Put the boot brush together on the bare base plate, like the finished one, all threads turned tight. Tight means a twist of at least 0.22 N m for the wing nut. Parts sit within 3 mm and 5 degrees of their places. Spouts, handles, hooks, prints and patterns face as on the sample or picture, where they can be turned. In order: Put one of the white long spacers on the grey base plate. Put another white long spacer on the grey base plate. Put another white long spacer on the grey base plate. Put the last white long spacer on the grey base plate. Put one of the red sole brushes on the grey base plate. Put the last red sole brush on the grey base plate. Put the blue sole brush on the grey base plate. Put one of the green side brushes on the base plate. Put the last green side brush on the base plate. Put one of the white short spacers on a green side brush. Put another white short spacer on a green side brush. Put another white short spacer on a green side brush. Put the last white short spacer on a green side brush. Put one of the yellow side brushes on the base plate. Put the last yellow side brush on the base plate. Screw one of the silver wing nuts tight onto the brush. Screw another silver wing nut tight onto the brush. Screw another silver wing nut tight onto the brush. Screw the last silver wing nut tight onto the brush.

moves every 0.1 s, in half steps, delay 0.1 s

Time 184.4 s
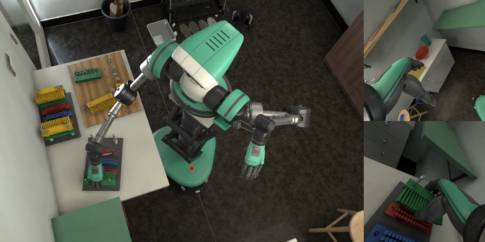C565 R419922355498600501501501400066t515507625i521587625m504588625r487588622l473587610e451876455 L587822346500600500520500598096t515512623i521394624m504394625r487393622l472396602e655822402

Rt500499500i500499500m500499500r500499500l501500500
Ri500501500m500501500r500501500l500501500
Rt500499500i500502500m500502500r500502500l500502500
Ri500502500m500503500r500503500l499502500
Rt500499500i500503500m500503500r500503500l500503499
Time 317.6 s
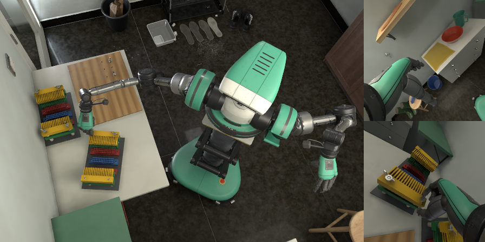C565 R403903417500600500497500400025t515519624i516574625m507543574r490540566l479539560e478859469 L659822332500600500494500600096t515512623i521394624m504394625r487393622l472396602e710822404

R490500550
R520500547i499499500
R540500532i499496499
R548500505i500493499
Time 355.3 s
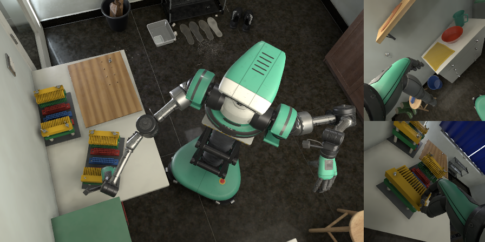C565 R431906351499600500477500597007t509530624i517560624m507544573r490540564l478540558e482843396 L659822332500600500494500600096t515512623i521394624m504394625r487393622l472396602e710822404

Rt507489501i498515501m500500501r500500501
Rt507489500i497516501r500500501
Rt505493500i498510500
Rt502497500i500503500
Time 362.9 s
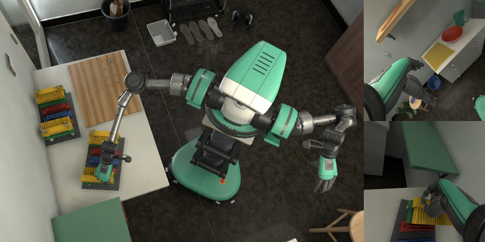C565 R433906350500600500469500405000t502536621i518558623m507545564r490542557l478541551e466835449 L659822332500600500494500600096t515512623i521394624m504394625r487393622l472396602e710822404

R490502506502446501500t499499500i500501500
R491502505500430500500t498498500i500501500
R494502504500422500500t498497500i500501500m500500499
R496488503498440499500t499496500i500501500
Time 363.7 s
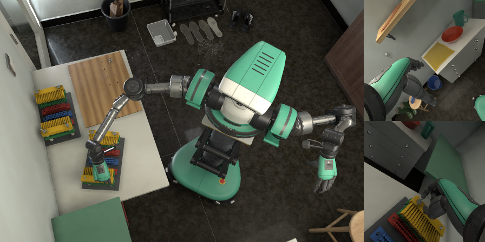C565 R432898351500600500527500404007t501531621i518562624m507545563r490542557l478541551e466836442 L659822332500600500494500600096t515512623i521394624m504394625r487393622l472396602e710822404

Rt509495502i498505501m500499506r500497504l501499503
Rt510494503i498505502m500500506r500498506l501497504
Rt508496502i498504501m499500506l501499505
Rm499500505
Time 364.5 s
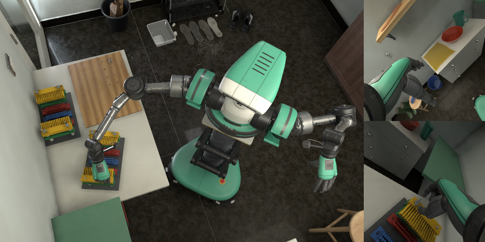C565 R432897351500600500527500404017t514524625i515569625m506543573r490540565l479539559e466836442 L659822332500600500494500600096t515512623i521394624m504394625r487393622l472396602e710822404

hold
hold
B500499500
B501492500
B503480500
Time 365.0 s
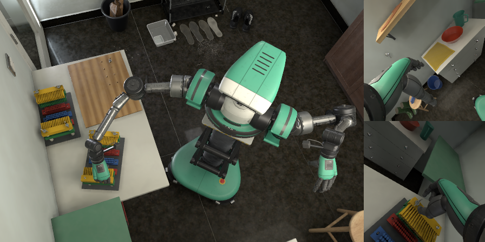C565 R432896351499600500527501404017t514524625i515570625m506543574r490540566l479539559e465836443 L659823332500600500494500600096t515512623i521394624m504394625r487393622l472396602e709822404

R495502502498500499500 B505467500
B506456499
B507449499
B508446499
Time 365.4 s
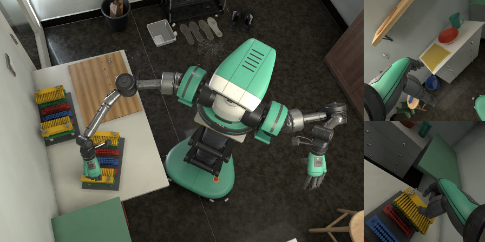C565 R415897357500600500527500404017t515524625i515570625m506543574r490540566l479539559e449836448 L642822338500600500494500600096t515512623i521394624m504394625r487393622l472396602e693822409

B508447500
B507450500
B506458500
B504468499
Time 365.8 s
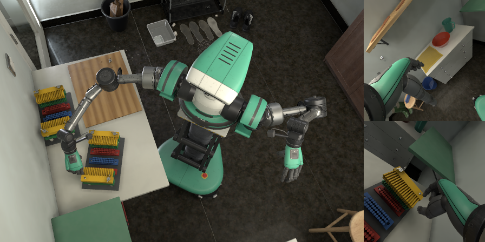C565 R395897363500600500527500404017t515524625i515570625m506543574r490540566l479539559e429836455 L622822344500600500494500600096t515512623i521394624m504394625r487393622l472396602e673822416

B503480500
hold
hold
hold
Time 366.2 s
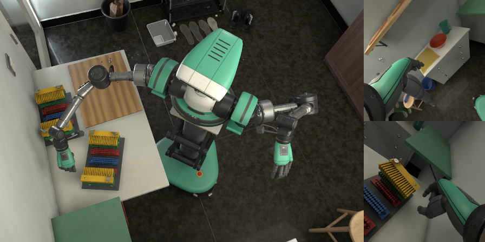C565 R390897365500600500527499404017t515524625i515570625m506543574r490540566l479539559e425836456 L617822346500600500494500600096t515512623i521394624m504394625r487393622l472396602e669822417

hold
hold
hold
hold
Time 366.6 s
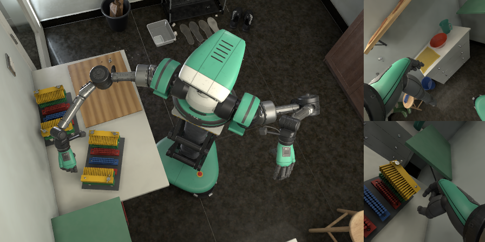C565 R390897365500600500527500404017t515524625i515570625m506543574r490540566l479539559e425836456 L617822346500600500494500600096t515512623i521394624m504394625r487393622l472396602e669822417

hold
hold
R503486499
R500476500
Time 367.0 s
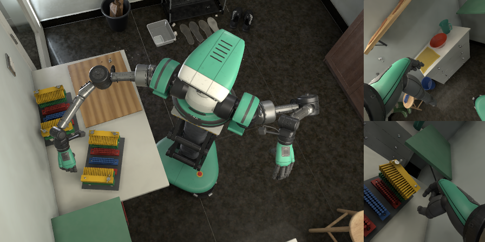C565 R391896365500600500527500404017t515524625i515570625m506543574r490540566l479539559e425836456 L618822346500600500494500600096t515512623i521394624m504394625r487393622l472396602e669822417

R497462501
R499456502
R500458500
R502468501
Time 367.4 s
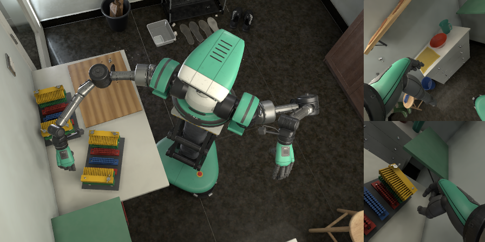C565 R390888365500600499527500404017t515524625i515570625m506543574r490540566l479539559e424834457 L617822346500600500494500600096t515512623i521394624m504394625r487393622l472396602e669822417

R500484500
R500494500
hold
hold
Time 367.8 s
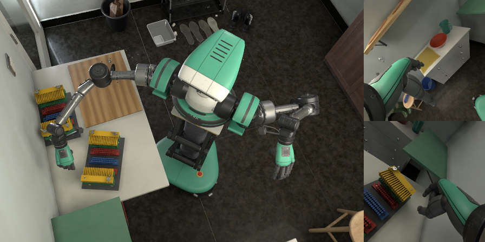C565 R390886365500600500527500404017t515524625i515570625m506543574r490540566l479539559e424833458 L617822346500600500494500600096t515512623i521394624m504394625r487393622l472396602e669822417

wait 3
R504498497
R508498493498498499500
R512496488498496499500
R517496484498494499500
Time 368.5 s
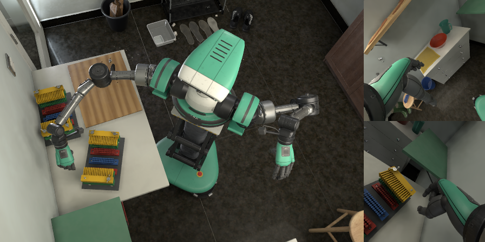C565 R391886364500600499528499404017t515524625i515570625m506543574r490540566l479539559e424833457 L617822346500600500494500600096t515512623i521394624m504394625r487393622l472396602e669822417

R523492480497494496500
R529492476495492496500e501512489
R532492473495492496500e501518487
R536492471495490496500e504524486
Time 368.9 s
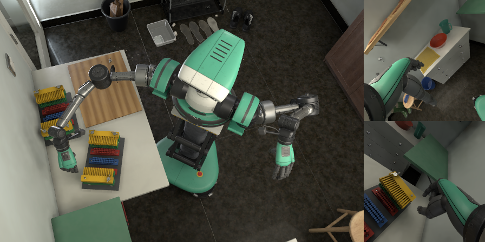C565 R396884359502600497533496406017t515524625i515570625m506543574r490540566l479539559e425835455 L617822346500600500494500600096t515512623i521394624m504394625r487393622l472396602e669822417

R540488468494490495500e503522484
R544488468492490494500e503524484
R548488469491490491500e505530485
R549486472491490491500e506530487
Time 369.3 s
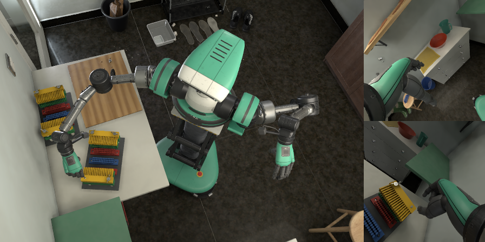C565 R405882353506600492539491408017t515524625i515570625m506543574r490540566l479539559e425841452 L617822346500600500494500600096t515512623i521394624m504394625r487393622l472396602e669822417

R546486473490490489500e509534486
R545486475490490489500e509538485
R542486480488492488500e512542488
R538486485486494487500e514546493
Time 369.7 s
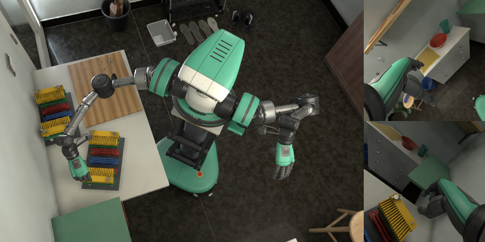C565 R415879347514598486544481412017t515524625i515570625m506543574r490540566l479539559e427848449 L617822346500600500494500600096t515512623i521394624m504394625r487393622l472396602e669822417

R530484492487496485500e517548497
R524490500488498483500e519552498
R514490509486502482500e522554504
R503494517486504482500e526556510
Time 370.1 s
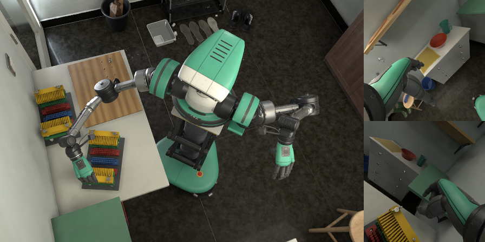C565 R421876345524594477544468416017t515524625i515570625m506543574r490540566l479539559e431859449 L617822346500600500494500600096t515512623i521394624m504394625r487393622l472396602e669822417

R492500527488508483500e529556514
R481506540489512481500e533558520
R470512550491516482500e536558526
R459520563491518482500e538556531
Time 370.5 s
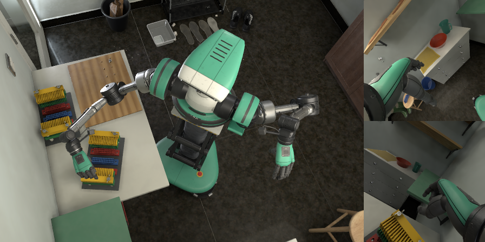C565 R419876351534588467533456417017t515524625i515570625m506543574r490540566l479539559e438870453 L617822346500600500494500600096t515512623i521394624m504394625r487393622l472396602e669822417

R453528577492522483500e543554536
R446534592497526483500e546550544
R443542608501530485500e549546547
R442548623502532486500e550542552
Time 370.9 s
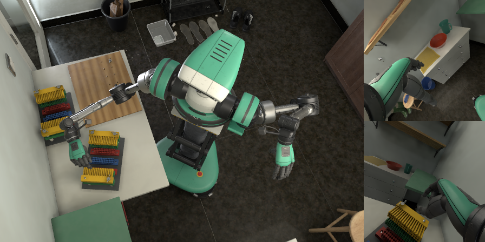C565 R409882367538582457513449415017t515524625i515570625m506543574r490540566l479539559e447881461 L617822346500600500494500600096t515512623i521394624m504394625r487393622l472396602e669822417

R446552638504534486500e555534557
R450556653508536488500e555528561
R456554665511536490500e558522565
R464552675513538491500e558518565
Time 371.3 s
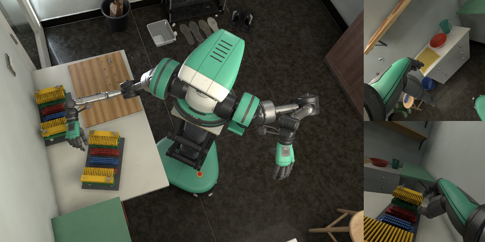C565 R398893397533580450487451414017t515524625i515570625m506543574r490540566l479539559e459888474 L617822346500600500494500600096t515512623i521394624m504394625r487393622l472396602e669822417

R475546685517538492500e561510564
R485538692519538493500e562502565
R497528695520538494500e561496564
R509520697521538497500e561490564
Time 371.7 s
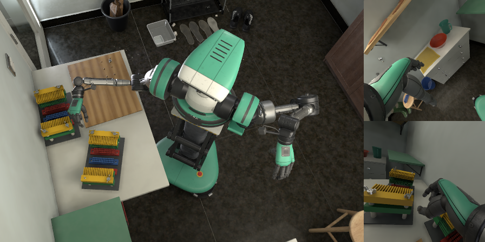C565 R394902435524584451460462416017t515524625i515570625m506543574r490540566l479539559e472889487 L617822346500600500494500600096t515512623i521394624m504394625r487393622l472396602e669822417

R520508693525536499500e560486559
R527498687525534499500e558480556
R536492681526532501500e554480550
R545490672527526504500e555478543
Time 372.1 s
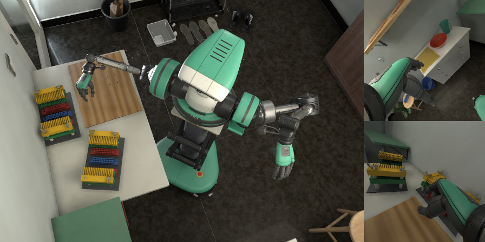C565 R398904475513591460439476425017t515524625i515570625m506543574r490540566l479539559e485885498 L617822346500600500494500600096t515512623i521394624m504394625r487393622l472396602e669822417

R553486660529522505500e553478538
R556480648529520505500e548478534
R558476636529518505500e546478528
R558472620527514504500e542478524
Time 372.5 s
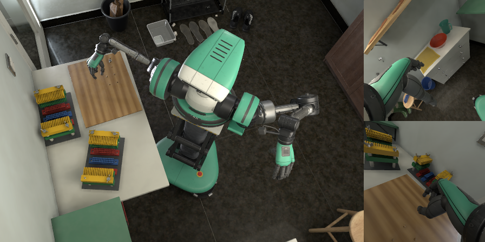C565 R409901508504597477427487433017t515524625i515570625m506543574r490540566l479539559e495881505 L617822346500600500494500600096t515512623i521394624m504394625r487393622l472396602e669822417

R555470603523512502500e536478522
R549472587519512502500e532482517
R546474572517510501500e527484513
R539476558515508501500e522486510
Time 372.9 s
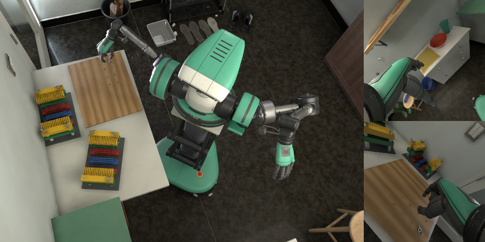C565 R420896530500600492421495439017t515524625i515570625m506543574r490540566l479539559e502877509 L618822346500600500494500600096t515512623i521394624m504394625r487393622l472396602e669822417

R530478545513506501500
R521484530509504500500
R512490517
hold
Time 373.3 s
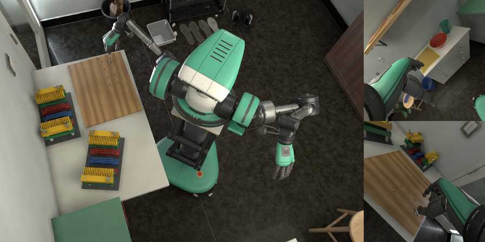C565 R426892538500600500419500442017t515524625i515570625m506543574r490540566l479539559e505875510 L618822346500600500494500600096t515512623i521394624m504394625r487393622l472396602e669822417

hold
hold
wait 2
R498500499
hold
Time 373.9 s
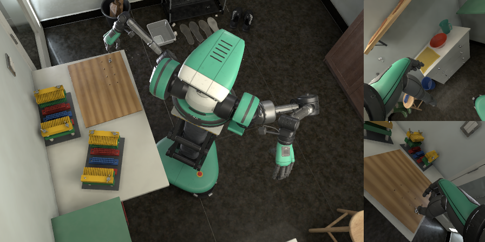C565 R426892539500600500419500442017t515524625i515570625m506543574r490540566l479539559e505875511 L618822346500600500494500600096t515512623i521394624m504394625r487393622l472396602e669822417

hold
hold
R493516506
R487534514
R478556523
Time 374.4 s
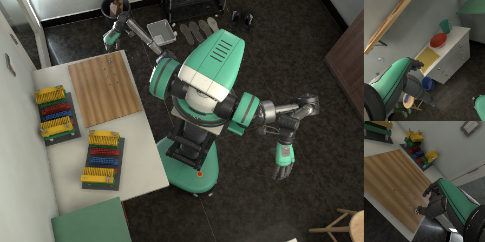C565 R425894539500600500419500442017t515524625i515570625m506543574r490540566l479539559e504875511 L618822346500600500494500600096t515512623i521394624m504394625r487393622l472396602e669822417

R470574530501500503500
R464588534
R461594535
R464590534502498501500
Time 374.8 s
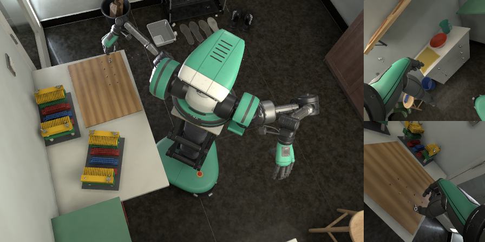C565 R418909546499600499419499442017t515524625i515570625m506543574r490540566l479539559e497876510 L617822346500600500494500600096t515512623i521394624m504394625r487393622l472396602e669822417

R468582529
R478566518
R489548508
R499524502
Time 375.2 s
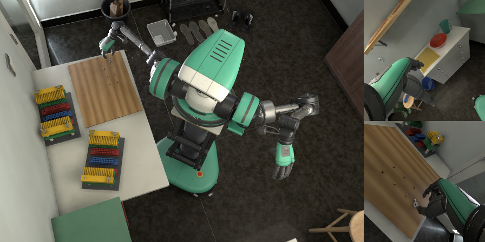C565 R412925551499600499419499441017t515524625i515570625m506543574r490540566l479539559e490875511 L617822346500600500494500600096t515512623i521394624m504394625r487393622l472396602e669822417

R500508500
hold
hold
R502510501500510500500
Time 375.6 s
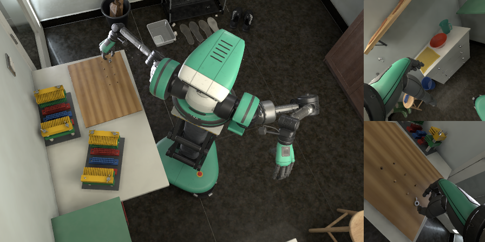C565 R412927551499600500419499441017t515524625i515570625m506543574r490540566l479539559e490875510 L618822346500600500494500600096t515512623i521394624m504394625r487393622l472396602e669822417

R504522502500518500500
R504532500500514500500
R502534501500506500500
R500530500
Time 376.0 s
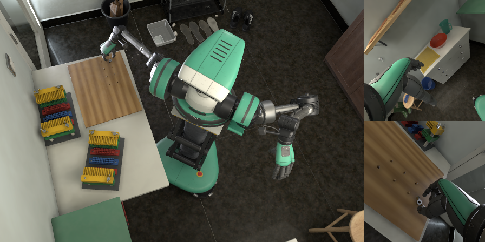C565 R413933551499600500414499448017t515524625i515570625m506543574r490540566l479539559e491877508 L618822346500600500494500600096t515512623i521394624m504394625r487393622l472396602e669822417

R498522499
R498512499
hold
hold
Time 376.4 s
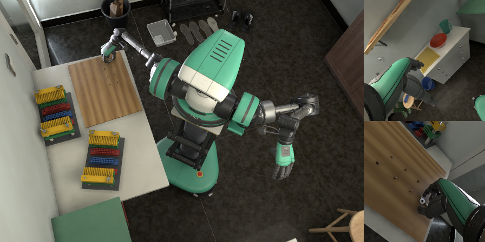C565 R413936551499600500414499449017t515524625i515570625m506543574r490540566l479539559e490878508 L618822346500600500494500600096t515512623i521394624m504394625r487393622l472396602e669822417

hold
Rt501504500i500498500
Rt501506500i500496500
hold
Rt500506500i500495500
Rt500505500i500496500
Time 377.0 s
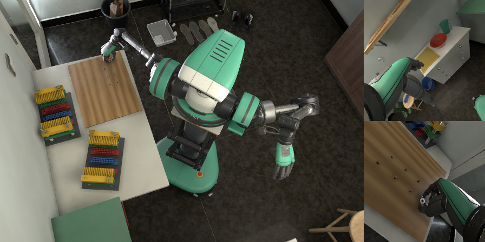C565 R413936551499600500414499449010t515529625i515566625m506543574r490540566l479539559e490878508 L618822346500600500494500600096t515512623i521394624m504394625r487393622l472396602e669822417

Rt500506499i500495500
Rt500506499i500495500
Rt500503500i500495500
Rt500504499i500496499r500500499
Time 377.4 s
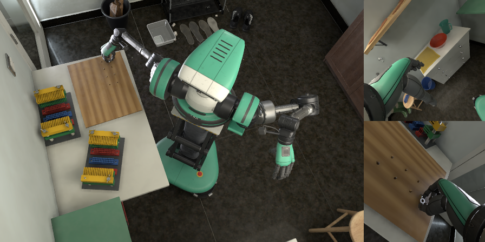C565 R413936551499600500414499449005t515533625i515562626m506543574r490540566l479539559e490878508 L618822346500600500494500600096t515512623i521394624m504394625r487393622l472396602e669822417

Rt501508497i501493497m500500497r500500497l500500498
R500498500t501510497i501492497l501500497
R500482500t501510497i501491497m500500497r500500497
R499464497m500500497r500500497l501501498
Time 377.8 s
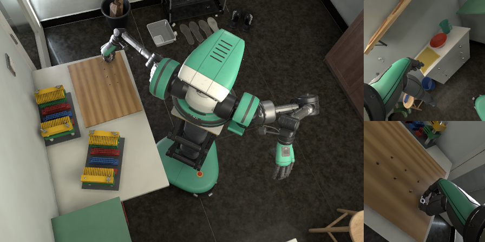C565 R413935551499600500414499449003t515534624i515561625m506544571r491540563l479539557e490878508 L617822346500600500494500600096t515512623i521394624m504394625r487393622l472396602e669822417

R500456482500496500500m500500497r500500497l500500498
R498460462500492500500m500500497r500500497l500500498
R498468435500486500500e523524480
R495472412500480500500m500500497r500500497l500501498
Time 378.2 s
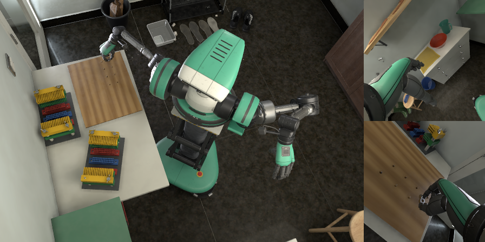C565 R413926544499600500417499444004t515534624i515561625m506544568r491540560l479540554e495880507 L618822346500600500494500600096t515512623i521394624m504394625r487393622l472396602e669822417

R495474398500478500500
R494472391498476499500
R495472389498476499500m500500497r499501499l500501498
R495472389498476499500
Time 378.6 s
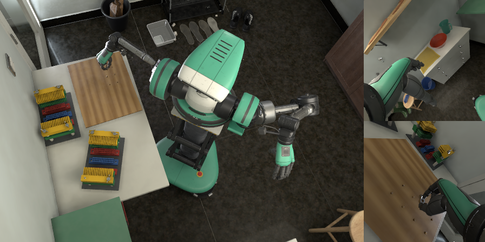C565 R412921522499600501427500431004t515534624i515561625m506544565r490540558l479541552e499885501 L617822346500600500494500600096t515512623i521394624m504394625r487393622l472396602e669822417

R495472389497476501500
R493474388498476499500m500501499r500502499
R493472388498476499500
R495472389498476499500
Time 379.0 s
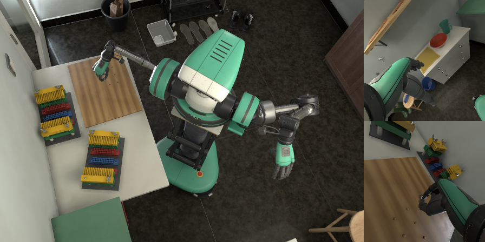C565 R411915499499600501440500420004t515534624i515561625m506545563r490542556l478541551e500888498 L617822346500600500494500600096t515512623i521394624m504394625r487393622l472396602e669822417

R495472389497476501500e483512481
R495472389500476500500e476512480
R493472388500476500500
R492472390498476499500
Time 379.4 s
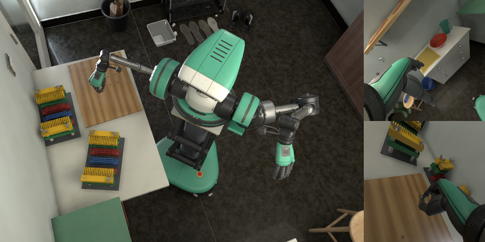C565 R410909476498600501454500411004t515534624i515561625m507545562r490542556l478541551e496890494 L618822346500600500494500600096t515512623i521394624m504394625r487393622l472396602e669822417

R494472391498476499500e465490512
R494472391498476499500e459486516
R496472392500476500500
R495470389497476501500
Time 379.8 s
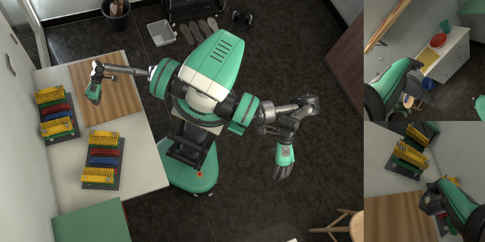C565 R408904454499600501471501404004t515534624i515561625m507545562r490542556l478541551e488888496 L618822346500600500494500600096t515512623i521394624m504394625r487393622l472396602e669822417

R495472389497476501500
R495472389498476499500
R495472389500476500500
R494472391500476500500
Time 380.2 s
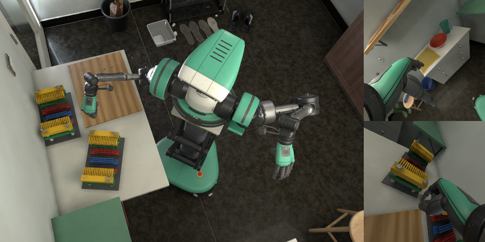C565 R407898431499600501487501401004t515534624i515561625m507545562r490542556l478541551e473887491 L617822346500600500494500600096t515512623i521394624m504394625r487393622l472396602e669822417

R494472391497476501500
R493470388497476501500
R493472388498476499500
R493472388498478499500
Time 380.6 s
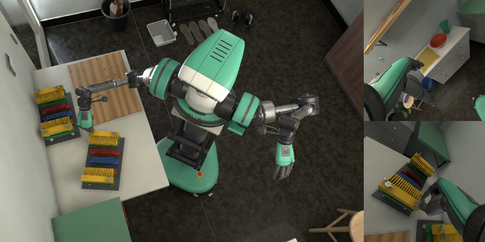C565 R406892409499600501505501400004t515534624i515561625m506545562r490542556l478541551e457882482 L617822346500600500494500600096t515512623i521394624m504394625r487393622l472396602e669822417

R494472391497478501500
R495470389497476501500
R493472388497476501500
R493472388497476501500
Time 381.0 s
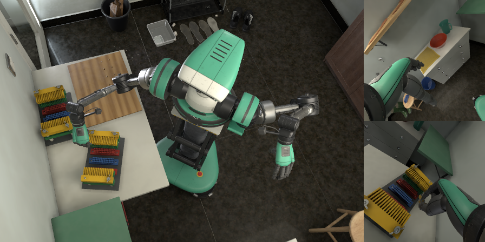C565 R405886386498600501521501402004t515534624i515561625m506545562r490542556l478541551e442874469 L617822346500600500494500600096t515512623i521394624m504394625r487393622l472396602e669822417

R493472388497476501500e459466399
R493470388498476499500e471466387
R495474389498478499500
R497482399497478501500
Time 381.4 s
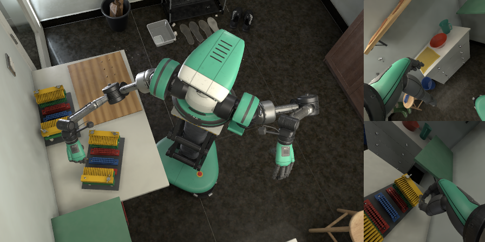C565 R403881365499600501537502407004t515534624i515561625m507545562r490542556l478541551e435866447 L617822346500600500494500600096t515512623i521394624m504394625r487393622l472396602e669822417

R499508418497482501500
R499534442497488501500
R498562466497494501500
R498576486
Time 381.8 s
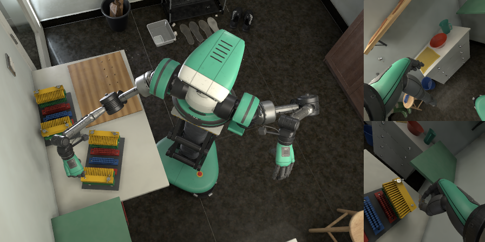C565 R402887352498600500545501411004t515534624i515561625m506545562r490542556l478541551e436864435 L618822346500600500494500600096t515512623i521394624m504394625r487393622l472396602e669822417

R499572497
R501556498
R501536498
R502520501
